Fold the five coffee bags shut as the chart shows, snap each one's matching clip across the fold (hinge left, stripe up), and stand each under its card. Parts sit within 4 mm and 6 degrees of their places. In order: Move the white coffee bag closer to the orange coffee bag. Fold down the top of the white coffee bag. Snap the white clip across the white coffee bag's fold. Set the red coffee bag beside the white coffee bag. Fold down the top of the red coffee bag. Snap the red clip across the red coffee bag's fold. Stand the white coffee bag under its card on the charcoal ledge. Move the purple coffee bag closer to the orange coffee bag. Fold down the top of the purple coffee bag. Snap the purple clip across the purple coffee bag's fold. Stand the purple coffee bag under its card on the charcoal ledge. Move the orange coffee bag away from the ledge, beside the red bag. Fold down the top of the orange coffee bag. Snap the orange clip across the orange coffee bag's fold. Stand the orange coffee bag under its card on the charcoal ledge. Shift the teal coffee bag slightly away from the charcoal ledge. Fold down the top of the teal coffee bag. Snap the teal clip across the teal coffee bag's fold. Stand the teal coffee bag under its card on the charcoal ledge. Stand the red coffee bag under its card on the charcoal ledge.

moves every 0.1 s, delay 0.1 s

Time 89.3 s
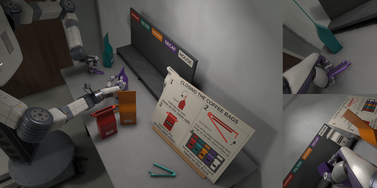C545 R474684462532491594595500468010t515522624i517552625m507544574r490540566l479540559e408651360 L424720523499600500471500404017t515473625i524439625m506441626r490460566l479460559e387638568

R501500500i500497499m500500497r500500497l500500497 Lt500498500i500501500m500502499
Ri500497499m500500497 Lt501493498i500501499m500503498r500500499l500500499
R500500500i500496499r500501498l500500498 Lt501490498r500500497l500500497
Rm500500498r500501498 Li500503499m500504499
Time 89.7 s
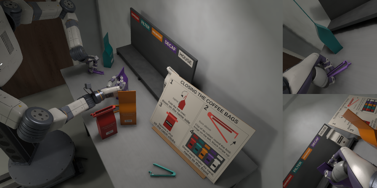C545 R475684461532491594595500468004t515528624i517549624m507544570r490540563l479540556e409651360 L424720523499600500471500404016t515472625i524441625m506442626r490460566l479460559e387638568

Rt500503500 Li499504499r500500497
Rt501504500 Lt500493499m500505498r500500497l500500498
Ri500498499 Ll500499498
Ri500497499 Lt500493498r500499497l501499498
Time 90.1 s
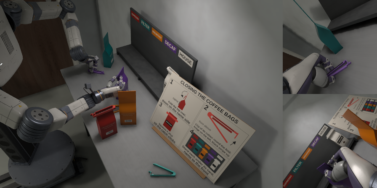C545 R474684461532491594595500468002t515529624i517548624m507544569r490541561l478540555e409651360 L424720523499600500471500404015t515472625i524441625m507442626r490460562l478460556e387638568

Rt501503499
hold
Rt501503499 L500493499
L500482499
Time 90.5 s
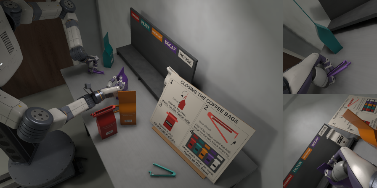C545 R474684461532491594595500468001t515529624i517547624m507544569r490541561l478540555e408651360 L424720523499600500471500404015t515472624i523441625m507442626r490459560l479459554e387638568

L502472497499502500500
L506469493500505500500e503485503
L515468485501513501500
L528468474501523502500
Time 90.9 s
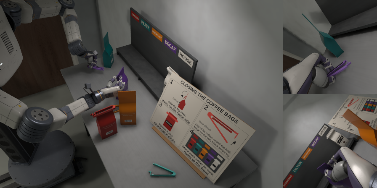C545 R474684462532491594595500468001t515530624i517547624m507544569r490541561l478540555e409651360 L426708521499600500466500406015t515472624i523441625m507442626r490459560l479459554e387634569

R501501500 L536467467501531503500
R500502500 L539467464502534504500
R500504500 L540466463503535503500e523481485
R500506500 L539467463503534503500e522481484
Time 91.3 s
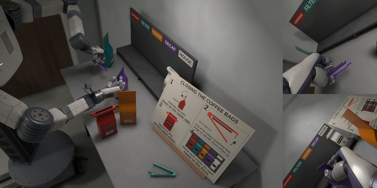C545 R474684462532491594595500468001t516530624i517547624m507544569r490541561l478540555e408651360 L440695507495600504429499429015t515472624i523441625m507442626r490459560l479459554e395629565

R500507500 L540467462503535502500e520481484
R500506500 L539468463503535502500e518480484
Rt499503499 L539467463503535501500
R500501500m500500499 L539466463503535501500
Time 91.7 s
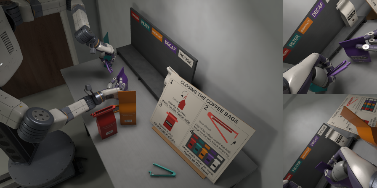C545 R475686461532491594595500468000t517530624i517547624m507544569r490541561l478540555e408652361 L457681492495599511404498473015t515472624i523441625m507442626r490459560l479459554e404620558

Rl501501499 L538468464503533501500
Rt499503500r500501499 L536470465503532500500
L531478470503528499500
L521493480502520499500
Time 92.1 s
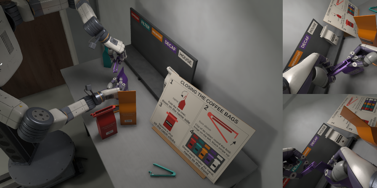C545 R475686461532491594595500468000t516530624i517547624m507544568r490541560l479541555e408652361 L472668477501598518402497520015t515472624i523441625m507442626r490459560l479459554e411614550

Rt499503499i500497499 L512502489500511499500e505498492
Rt500504499m500500499 Le501498498
Rr500500499e501498501
Rt500505499i501495498 L500500500500500500500
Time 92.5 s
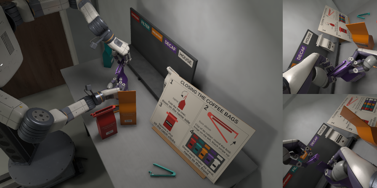C545 R474686461532491594595500468000t516531624i517547624m507544567r490542560l479541554e408653361 L477667473504598518406498533015t515472624i523441625m507442626r490459560l479459554e413612546

Rt499505499l500500499
hold
L500503500
L499507499500500498500
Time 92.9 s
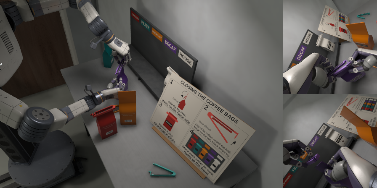C545 R475686461532491594595500468000t516532624i518546624m507544567r490541559l479541554e408652362 L477667473504598519406498533015t515472624i523441625m507442626r490459560l479459554e413611546

L498510498
L499511499
L500511500
L500511500
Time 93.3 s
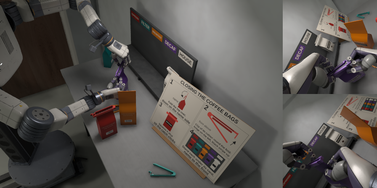C545 R474686461532491594595500468000t516532624i518546624m507544567r490542559l479541554e408652361 L477671472506598519406499533015t515472624i523441625m507442626r490459560l479459554e413613546

L500510500499500500500
L500510501497500500500
L500509501493500502500
L500508501488500504500
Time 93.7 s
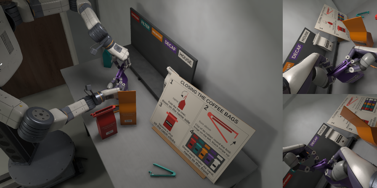C545 R475686461532491594595500468000t516532624i518546624m507544567r490542559l479541554e408652361 L477676472505599516406500533015t515472624i523441625m507442626r490459560l479459554e413616546

L501508501487500504500
L501509501489499504500
L500507500493500502500
hold
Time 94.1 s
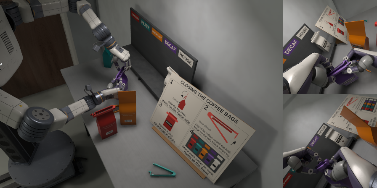C545 R475686461532491594595500468000t516532624i518546624m507544567r490542559l479541554e408652361 L477679472499600500406500533015t515472624i523441625m507442626r490459560l479459554e410620550

L500500500499500500500
L500500500
hold
Rt500503499i500498499 Lt501486497i500505499m499506498r500499499l500500499
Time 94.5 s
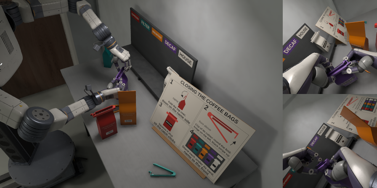C545 R475686461532491594595500468000t516532624i518546624m507544567r490542559l479541554e408652361 L477679472500600498406500533015t515472624i523441625m507442626r490459560l479459554e409621551

Rt499500500i500501500 L500501500t502479494i499509497m499510496
Rt500498500i500502500 Lt502475492i498511496m499512495r500499498l500499498
Rt500496500i500504500 Li498512495m499513493r500499498
Rt500489500i498516500m500500502r500500502l500500501 Lt502476492i498511496m499513494r500499498
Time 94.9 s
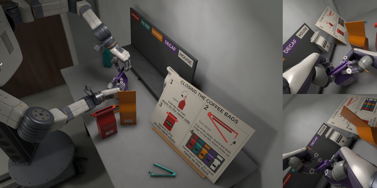C545 R475686461532491594595500468001t516530624i517548624m507544567r490542559l479541554e408652361 L477680472500600498406500533011t515469624i524442625m507443626r490458558l479459552e409621551

Rt500487500i498523501m500500504r500499504 Ll500500499
Rt499493500m500500502r500499505l500499502 Lt502476491r500499499
Rt499499500m500500502r500499503
Ri499504500m500500502r500500502l500500502
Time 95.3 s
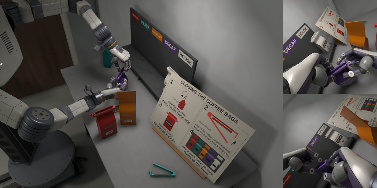C545 R475686461532491594595500468023t515519624i516570625m507544570r490540564l478540555e408652361 L477680472500600498406500533011t515469624i524443625m507443626r490457557l478458551e409621551

Rt500502500m500500504r500500502l500500502
hold
R497501495l500500502 Lt501488497i499506498m499507497
R493502486 Lt500501500i500501500m500501500
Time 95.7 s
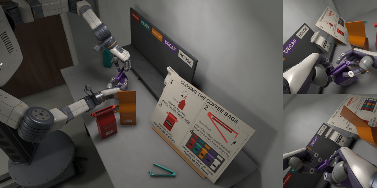C545 R474686461532491594595500468022t515521624i515573625m507543573r490540566l478540557e408652361 L477680472500600498406500533011t516469624i524443625m507443626r490457556l478459551e409621551

R489502477500499500500 Lt500502500i500498500m500498500
R486501470l501499501e491494472 Lt500503500i500496500m500496500
R482494466e489490467 Lt500508499i500489500m500488499r500501502l500501501
R478483465e486484461 Lt500522499i500479500m500481499r500503504l500501504
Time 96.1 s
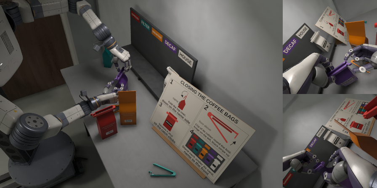C545 R469687451531491595595500469022t515521624i515573625m507544574r490540566l479539559e406651353 L477680472500600498406500533018t515473625i524440625m507440626r490457556l478459551e409621551

R475474467e484480460 L500494500t500531499i499471500m500470499r500501503l500501503
R474470470e483478462 L499483500t500532498i499468500m500466500r500503504l501501505
R477472476e484480468 L498476500500504499500t500520499i499477500m500472500r500502504l501501504
R483478482 L496477502500510497500t500510499l501501504
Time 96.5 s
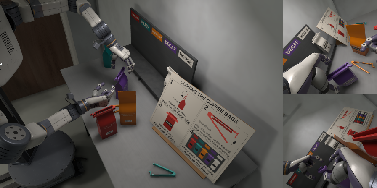C545 R459676438531491595595500469022t515521624i515573625m507544574r490540566l479539559e399643337 L476675472500600498406501534088t515507623i524403626m507404626r490460561l478460556e409620551

R489486489 L493485504499517494500i500494499r500500502l500500502
L489493505499525491500m499499500r500500502l500500502
L486500506500529488500l500500501
R500500501 L485502505500530485500r500499501
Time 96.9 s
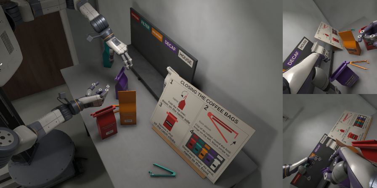C545 R455671434531491595595500469022t515521624i515573625m507544574r490540566l479539559e395639330 L473670473509599496420510559096t515512623i524395624m506394626r490461565l479461559e404618557

R500500500 L484504505500529483500r500499501
L483505505500528481500
L482508504501527479500e478503517
L482511504503525477500e480504514
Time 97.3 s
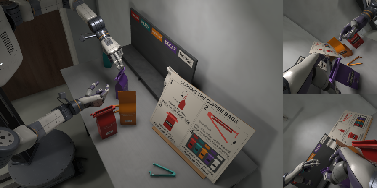C545 R455671434531491595595500469022t515521624i515573625m507544574r490540566l479539559e395639330 L467671475532594488455526586096t515512623i524394624m506394626r490460566l479461560e395620566

L484516502505522475500e483506511
L485522501506521474500
L486526500508519473500
L488529499509517472500
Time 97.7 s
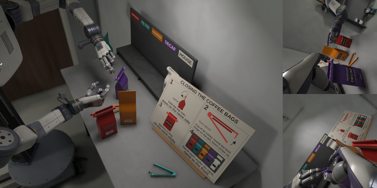C545 R455671434531491595595500469022t515521624i515573625m507544574r490540566l479539559e395639330 L462678475558579480495528596096t515512623i524394624m506394626r490460566l479461560e388622571

L489531498510516472500
L490531498510514472500
L491528498509511475500
L493522499507508480500
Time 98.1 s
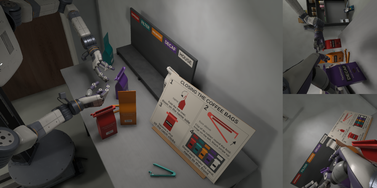C545 R455671434531491595595500469022t515521624i515573625m507544574r490540566l479539559e395639330 L458690474581553474524510596096t515512623i524394624m506394626r490460566l479461560e385630572

L496513499505505487500
L498506500502502494500
hold
hold
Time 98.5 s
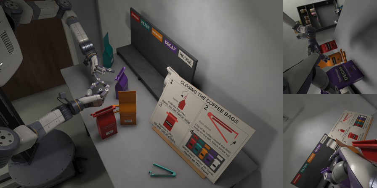C545 R455671434531491595595500469022t515521624i515573625m507544574r490540566l479539559e395639330 L456694474587541472531500595096t515512623i524394624m506394626r490460566l479461560e381638572

hold
L510506496
L521512493500501500500
L527514490
L528514491501500499500
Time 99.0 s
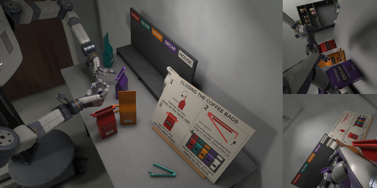C545 R455671434531491595595500469022t515521624i515573625m507544574r490540566l479539559e395639330 L460696473586541471531501595096t515512623i524394624m506394626r490460566l479461560e385638569

L525513491
L522510493
L513505496
L505503499
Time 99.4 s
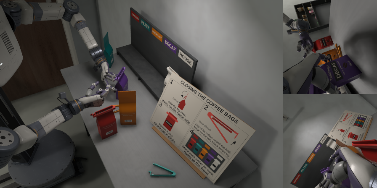C545 R455671434531491595595500469022t515521624i515573625m507544574r490540566l479539559e395639330 L471701469587541471531500595096t515512623i524394624m506394626r490460566l479461560e395638562

hold
hold
Lt500495502i500508502m500505500
Li500510501
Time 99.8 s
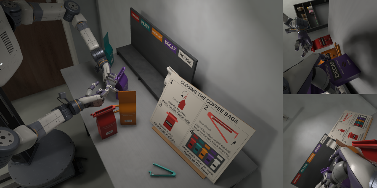C545 R455671434531491595595500469022t515521624i515573625m507544574r490540566l479539559e395639330 L472702469587541472531499595096t515512623i524394624m506394626r490460566l479461560e396638561

Li500508501
Lt499494500i500505500m500504500
Li500505500m500504500
Lt499495500i500505500m500504500
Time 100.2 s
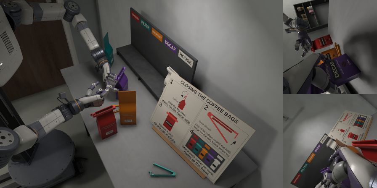C545 R455671434531491595595500469022t515521624i515573625m507544574r490540566l479539559e395639330 L472702469587541472531499595090t516507624i524404625m506399626r490460566l479461560e396638561

Lt500495500i501500500m500504500
Lt500499500i500499500m500504500
Lm500504500
Lt500501500m500505500
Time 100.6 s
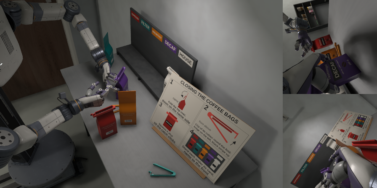C545 R455671434531491595595500469022t515521624i515573625m507544574r490540566l479539559e395639330 L472702469587541472531499595081t515501624i524406625m506405626r490460566l479461560e396638561

Lm501500500
Lt500490501i500505501m500503500r500500499l500500499
Lt500480501i499510501m500507499r500500497l500500497
Lt501473500i499513501m500512499l501500497
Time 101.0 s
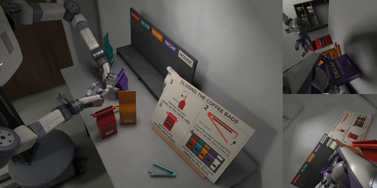C545 R455671434531491595595500469022t515521624i515573625m507544574r490540566l479539559e395639330 L472702469587541472531499595080t515502624i524406625m506406626r490460566l479461559e396638561

Lt501476500r500500497
Lt501477499i499514500m500512499r500500497l501499498
Ll500500498
Lr500500497l500500498
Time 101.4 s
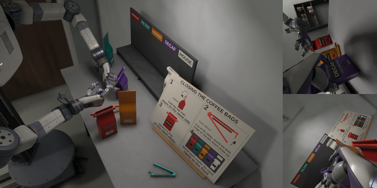C545 R455671434531491595595500469022t515521624i515573625m507544574r490540566l479539559e395639330 L472702469587541472531499595070t515495625i523410626m506410625r491460561l479460556e396638561

Li500511500r500500497l500500498
Lt501478498i500513500m500512499l500499498
hold
Lt501478497i499513499m500512498r499499498l500499498
hold
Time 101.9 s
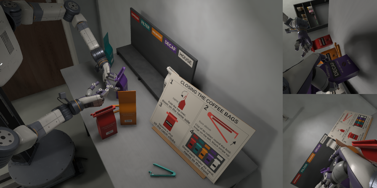C545 R455671434531491595595500469022t515521624i515573625m507544574r490540566l479539559e395639330 L472702469587541472531499595064t515492625i524413626m506413625r490460558l479459552e396638561

hold
Lt501479498m499510499r500498499l500499499
hold
L500498500
L501487500
L504476500500498500500
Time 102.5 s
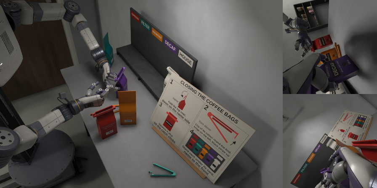C545 R455671434531491595595500469022t515521624i515573625m507544574r490540566l479539559e395639330 L472702469587541472531499595062t516492624i524415625m506415625r490458556l478458551e396638561

L510474500500494500500
L515479500500491500500
L518483501499490500500
L524485502500487500500
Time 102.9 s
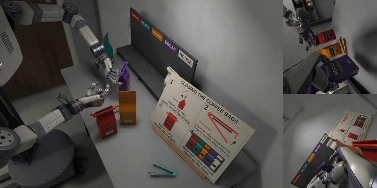C545 R455671434531491595595500469022t515521624i515573625m507544574r490540566l479539559e395639330 L477692469589541480523500597062t516492624i524415625m506415625r490458556l478458551e393642562

L532487504500482499500e490551476
L538488505500479499500e497549467
L545486505500476499500
L551486505500472499500t499479498
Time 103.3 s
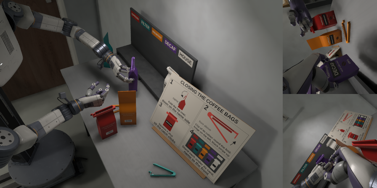C545 R455672434531491595595500469022t515521624i515573625m507544574r490540566l479539559e395639330 L491688471591541503497499600062t516491624i524415625m506415625r490458556l478458551e389661554

L553487506500471499500
L551490506500474499500
L545494507500481499500
L536499507500488499500
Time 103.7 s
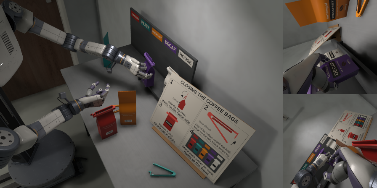C545 R455671434531491595595500469022t515521624i515573625m507544574r490540566l479539559e395639330 L512684476583542536461499592062t516491624i524415625m506415625r490458556l478458551e396673530

L528504508500493499500
L523507508
L516505506501499498500
L507502502
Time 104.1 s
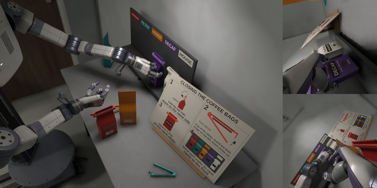C545 R455671434531491595595500469022t515521624i515573625m507544574r490540566l479539559e395639330 L524687480580542544452500588062t516491624i524415625m506415625r490458556l478458551e403671520

hold
L500497499
Lt498480498m500509499
L500501500
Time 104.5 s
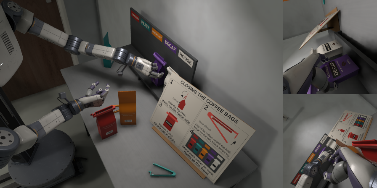C545 R455671434531491595595500469022t515521624i515573625m507544574r490540566l479539559e395639330 L525687480580541544452500588062t516491624i524415625m506415625r490458556l478458551e403671519

L501505500501500499500
L501507500502501498500
L500506500
L499504501
